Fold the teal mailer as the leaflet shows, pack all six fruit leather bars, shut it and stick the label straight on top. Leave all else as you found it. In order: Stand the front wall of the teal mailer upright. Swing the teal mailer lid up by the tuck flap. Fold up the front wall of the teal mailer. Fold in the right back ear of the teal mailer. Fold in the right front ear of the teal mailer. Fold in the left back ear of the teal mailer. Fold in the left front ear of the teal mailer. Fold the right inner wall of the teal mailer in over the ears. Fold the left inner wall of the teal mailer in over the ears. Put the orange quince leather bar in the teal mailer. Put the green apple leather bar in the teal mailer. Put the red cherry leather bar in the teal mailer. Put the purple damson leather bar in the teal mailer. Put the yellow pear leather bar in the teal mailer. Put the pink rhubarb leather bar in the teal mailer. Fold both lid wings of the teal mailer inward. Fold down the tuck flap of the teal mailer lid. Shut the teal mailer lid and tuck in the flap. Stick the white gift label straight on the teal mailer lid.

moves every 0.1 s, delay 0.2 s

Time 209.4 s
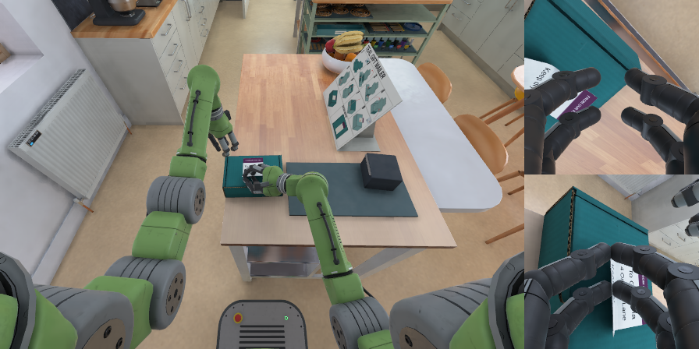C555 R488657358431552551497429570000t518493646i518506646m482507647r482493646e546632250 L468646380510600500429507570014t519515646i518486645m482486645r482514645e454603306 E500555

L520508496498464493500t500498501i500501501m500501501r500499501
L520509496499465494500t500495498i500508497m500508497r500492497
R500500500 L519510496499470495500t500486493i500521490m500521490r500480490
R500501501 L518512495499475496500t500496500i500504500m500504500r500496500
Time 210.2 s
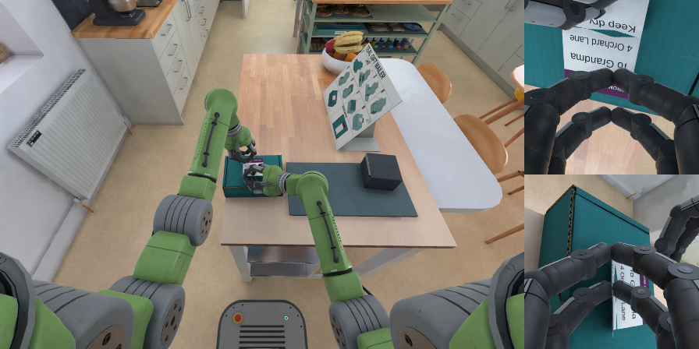C555 R488657358431552551497429570000t518493646i518506646m482507647r482494646e546632251 L485655378520597510403521487000t519508646i518494646m482493646r482507646e458610297 E500555

L500512498t500479488i500529482m500529482r500471482
L500511498t500478487i500532480m500532480r500469480
L500509497t499485492i500524487m500524487r500477487
Lt499493496i500514493m500514493r500487493
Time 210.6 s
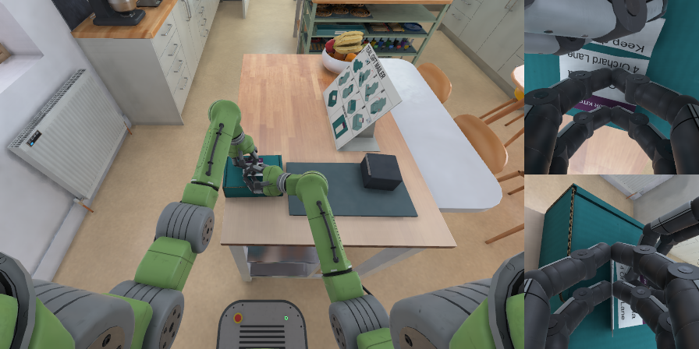C555 R488657358432553551497429570000t518493646i518506646m482506647r482493646e546632251 L486662377521597511404522486000t519505646i518495646m482495646r482505646e458613295 E500555

Lt499500500i500505498m500504498r500497498
Lt500496498i500512495m500510495r500490495
Lt500485492i500526485m500525485r500475485
R499497500t500501500i500499500m500497499r500503499 Lt500476486i500538473m500537474r500464474
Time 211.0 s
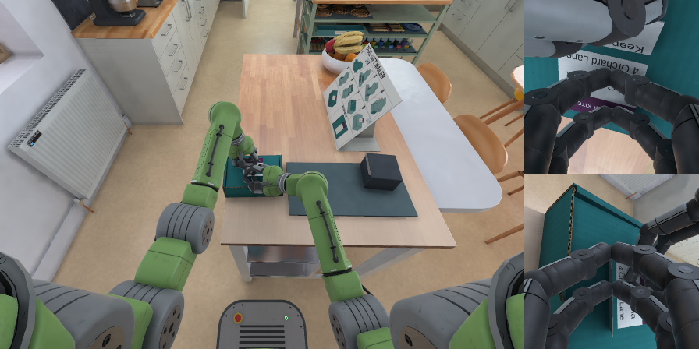C555 R488658359432553551497429570000t518493646i518506646m482506647r482493647e546632252 L486662377521597511404523486000t518504645i518493647m482494646r482506646e458613295 E500555

R499496501t500497500i500503500m500501499r500499499 Lt500476485i500538472m500537473r500463473
R499496501t500493501i500508501m500506500r500495500 Li500538473r500464474
R499496501t500495501i500505501m500504500r500497500
R500497501t500494501i500507501m500507501r500493500 L500506498500500501500t500476486i500539473r500463474
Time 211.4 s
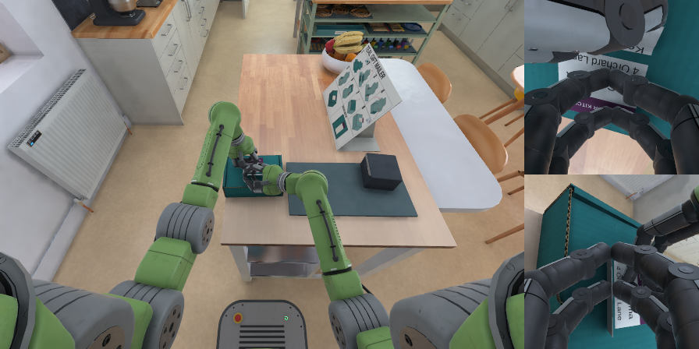C555 R488657359432552551497429570000t518492646i518508646m482507646r482492647e546632252 L486662377521597511404523486000t518503644i518494646m482496646r482505645e458613295 E500555

R500497500m500505500r500494500
R499498498i500503500
R499498495r500497500
R499498493r500499499
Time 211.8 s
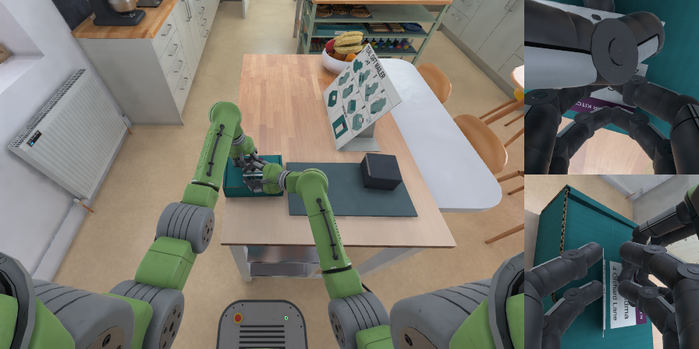C555 R488656360432552551497429570013t518485647i518514647m482513647r482485647e546632253 L486662377521597511403522486000t519503644i518494646m482496646r482505645e458613296 E500555

R499498491t500501500i500499500r500501499
R499497490r500502498 L500506497
R499497490r500503498
R499497490r500504498
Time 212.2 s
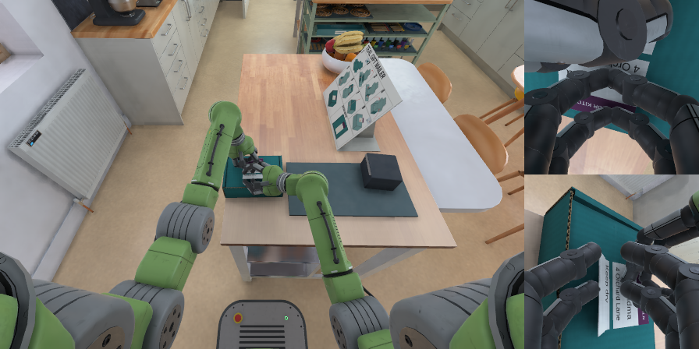C555 R488656357432552551497429570014t518485647i518515647m482515646r482481648e546632251 L486662377521597510403522486000t519502644i518494646m482496646r482505646e458613295 E500555

R499498491r500504498
R500499494r500505498
Rr500505498
Rr500505498
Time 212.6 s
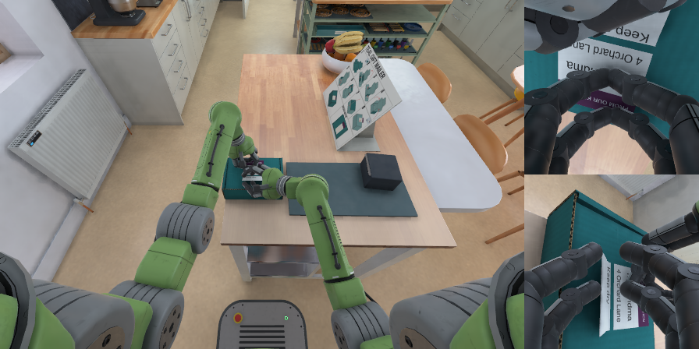C555 R488656355432552551497429570013t518486647i518514647m482515646r482483647e547632248 L487662377521597510404522486000t519502644i518493646m482496646r482505646e458613295 E500555

R500498498
Rr500501500
Rr500498501
hold
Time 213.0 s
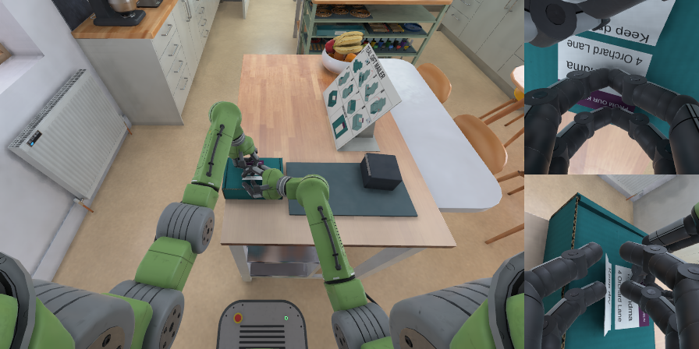C555 R488655355431552551498429570013t518486647i518514647m482515646r482488645e547632248 L487662377521597511404522486000t519502644i518493646m482496646r482505646e458613296 E500555

R500501501
hold
R500500500
hold
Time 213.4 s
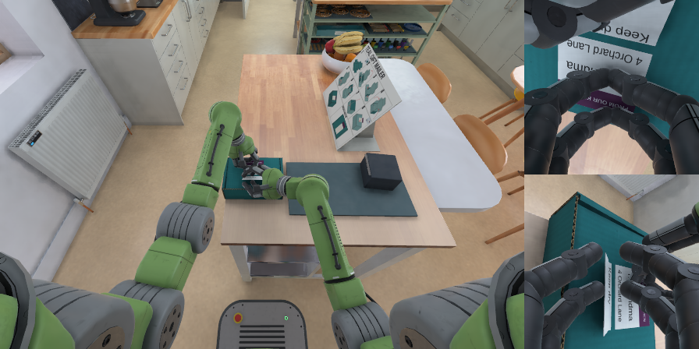C555 R488656355431552551497429570013t518486647i518514647m482515646r482486646e547632249 L487662377521597511404522486000t519502644i518493646m482496646r482505646e458613296 E500555

hold
R510495494
R520490490499500499500t500498500i500502500m500502500r500498500
R527486492495499499500
R531485497490497499500t500498500i500502500m500502500r500498500 L499506498500501503500
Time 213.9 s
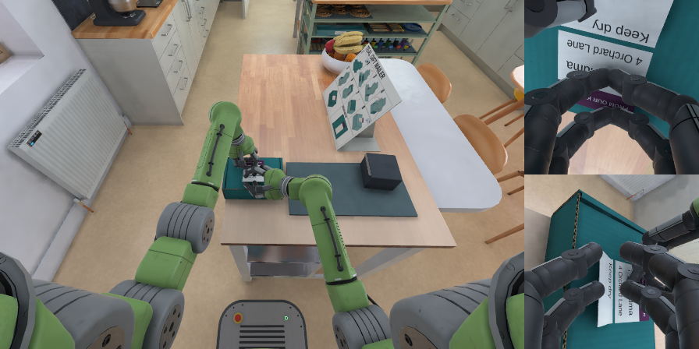C555 R491654353432553551497429570013t518486647i518514647m482515646r482486646e547632247 L487662377521597511404523486000t519502644i518493646m482496646r482505646e458613296 E500555

R534485502487496498500t500496500i500504500m500504500r500496500 L502506498500506512500
R535485506486496498500t500498500i500503500m500502500r500498500 L504505498499511520500i500539473m500536474r500464475
R538486511486496498500t500496500i500505500m500505500r500495500 L503505499496509517500t500483490i500531481m500528482r500472482
R541488516487496497500t500498500i500502500m500502500r500498500 L500506499493505509500t500496498i500513494m500510495r500489495
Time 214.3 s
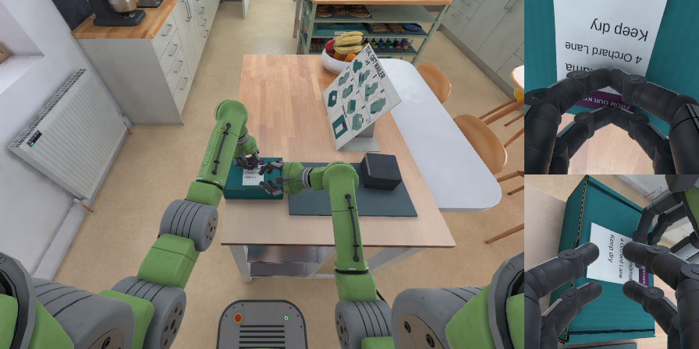C555 R504648352431560540493440579019t518482647i518517647m482518646r482482646e547628251 L487662377511599510401512492000t519503645i518494646m482496646r482505646e460612297 E500555

R545489524488497497500t500496500i500504500m500505500r500495500 L498506499492502503500t500507501i500497499m500495500r500504500
R547490529489497498500t500498500i500502500m500502500r500498500 L497505498492501501500i500497501m500496501r500504501
R542490527492497498500t500496500i500504500m500504500r500496500 L498499496498502500500t500508501i500492500m500492501r500508501
R531493519494498498500 L501493493503504500500t500506501m500491502r500509502
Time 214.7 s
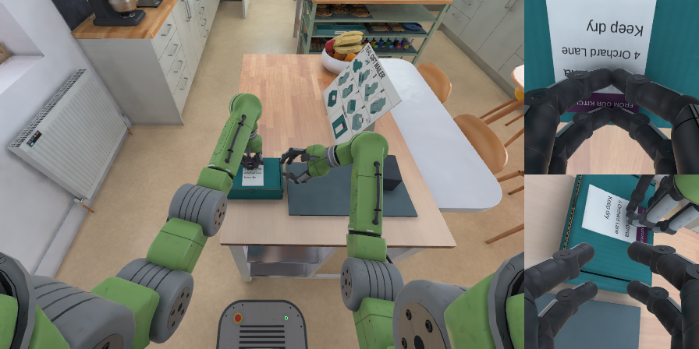C555 R522644360431568524488455589027t518478647i518521647m482522646r482479646e550620268 L487662377500600500400500498000t519507646i518493646m482494645r482506645e465607303 E500555

R516495509m500502500 L505493482m500491501r500509501
L508496473m500496500r500504500
L505505478m500499500r500501500
L501511490500501500500m500501500r500499500
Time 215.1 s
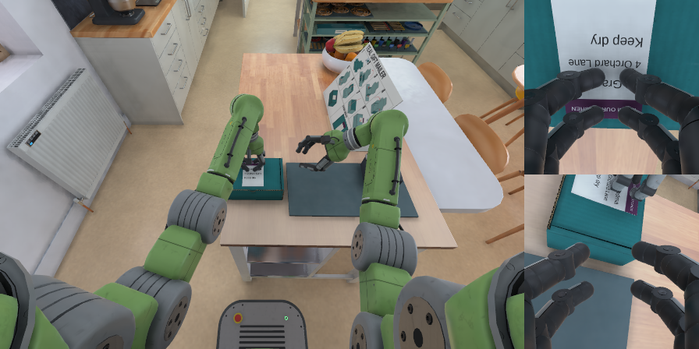C555 R534642366431570517484463591033t518475647i518524647m482524647r482476646e557612281 L489661372500600502400500501011t519514647i518486646m482485647r482515647e465607298 E500555

L499510499
R499501501 L499505500
L499499498m500501500
L499494493t499501500
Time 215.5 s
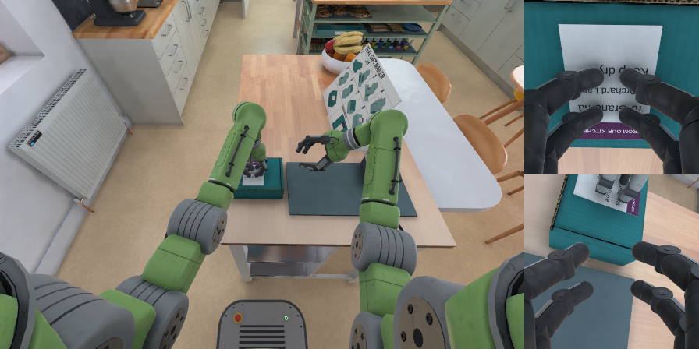C555 R534642367431571518485462591033t518475647i518524647m482525647r482475646e557612283 L490662370500600503400500502012t519513646i518486646m482485646r482515646e465610296 E500555

L499493484
R499498497500500500500 L499497476
L499505481
L499510492
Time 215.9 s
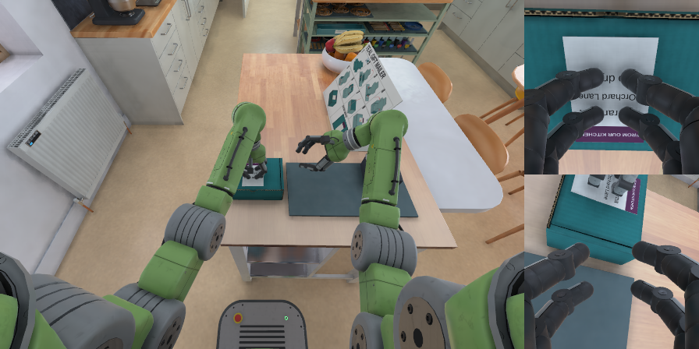C555 R534642366431571517485463591033t518475647i518524647m482525647r482475646e557612281 L490661364500600502400500502013t518514646i518486646m482486646r482514646e464610291 E500555

L499509499
L499504501i500501500m500501500r500499500
L499493500t500496499i500506498m500507498r500493498
L499481500t500492497i500512495m500512495r500488495
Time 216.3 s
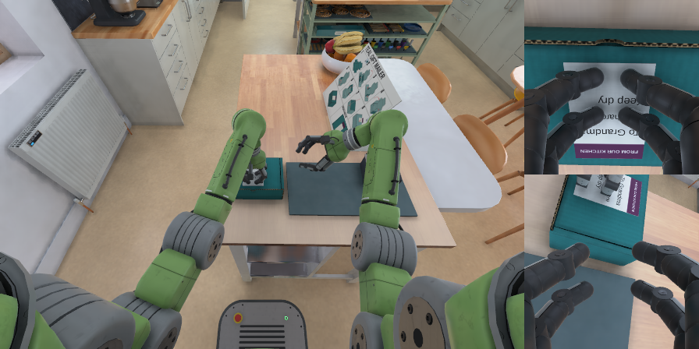C555 R534642367431571517485462591033t518475647i518524647m482525647r482475646e557612283 L490663362500600503400500502012t518514646i518486646m482486646r482514646e464612289 E500555

L495471501t500501501i500499501m500498501r500502501
L488470500500501500500t500506501i500493502m500492502r500508502
L472474502500503500500i500490503
L456480505499505500500i500495501m500495501r500505501
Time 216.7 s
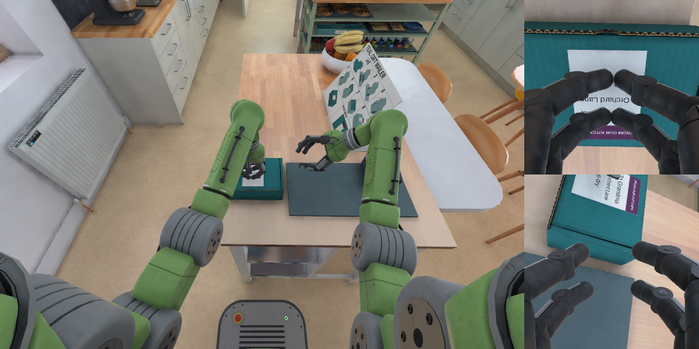C555 R534642366431571517485463592033t518475647i518524647m482525647r482475646e557612281 L489654362500600502400500502003t518511645i518491645m482491645r482509645e463609288 E500555

L447483509499506500500t500504500i500495500m500495500r500505500
L443484511499506501500
L442484510499506501500t500505500i500494500m500494500r500506500
L444484509499506501500t500503500i500497500m500497500r500503500
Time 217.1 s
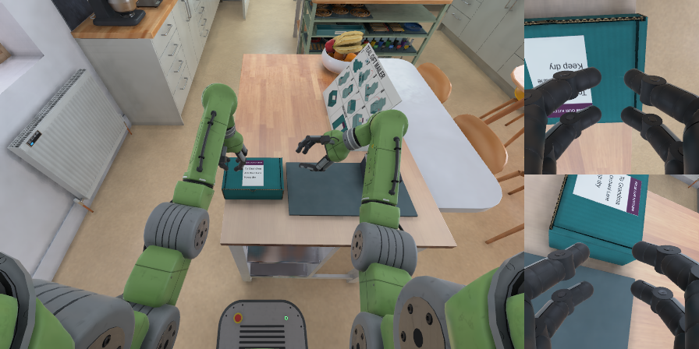C555 R534642366431571517485463591033t518475647i518524647m482525647r482475646e557612282 L470646365501600502400501510019t518518646i518483646m482483646r482517646e458604291 E500555

L453486506499505500500t500504500i500495500m500495500r500505500
L465489504500504501500m500497500r500503500
L481493502500502501500
L493497500
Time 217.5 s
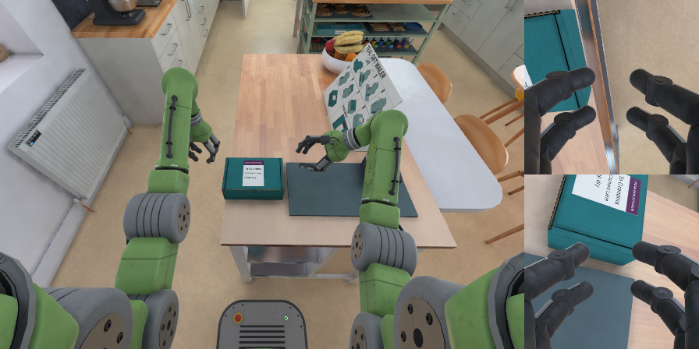C555 R534642366431571517485463591033t518475647i518524647m482525647r482475646e557612282 L449640369501600500402501518028t518522646i518478646m482478646r482522646e449600294 E500555

hold
hold
hold
hold
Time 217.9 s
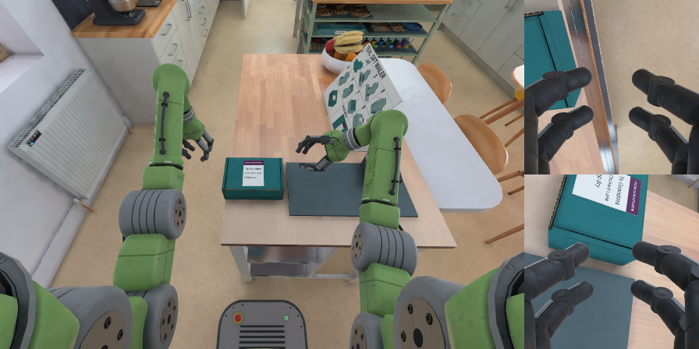C555 R534642366431571517485463591033t518475647i518524647m482525647r482475646e557612282 L445639370500600500402500519031t518524646i518476646m482476646r482524646e447598296 E500555

hold
R499499498
hold
R500499498
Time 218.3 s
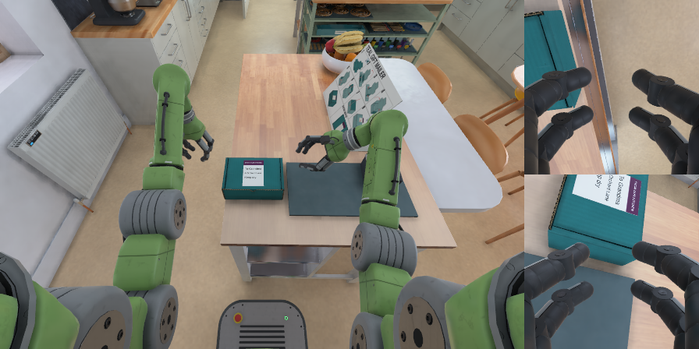C555 R534642366431571517485463591033t518475647i518524647m482525647r482475646e557612282 L445639370500600500402500519031t518524646i518476646m482476646r482524646e447599296 E500555

hold
hold
hold
hold
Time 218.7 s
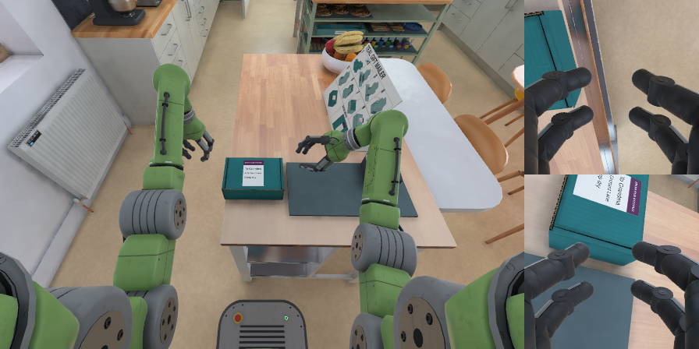C555 R534642366431571517485463591033t518475647i518524647m482525647r482475646e557612281 L445639370500600500402500519031t518524646i518476646m482476646r482524646e447599296 E500555

done
